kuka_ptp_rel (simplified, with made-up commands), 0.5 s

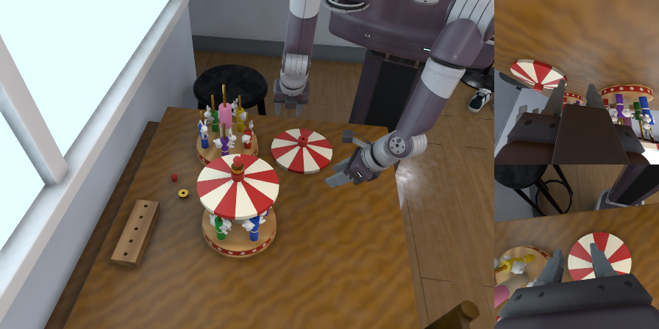R joints 6 29 56 91 -25 25 -4, 286 -252 117, -32 -15 -94, -39 92 -1, 51. L joints -15 58 35 69 76 36 31, 446 -47 86, -4 -58 -81, 100 -7 0, 42. Torso joints 815. Base. Camera 1136 42 829, -61 -31 -73, -45 89 0

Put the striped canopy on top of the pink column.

R: PTP_REL {A1 -11.72, A2 7.74, A3 -5.86, A4 -7.68, A5 11.01, A6 5.99, A7 0.35}
L: PTP_REL {A1 -0.02, A2 -0.09, A3 0.08, A4 0.06, A5 0.11, A6 -0.03, A7 -0.11}
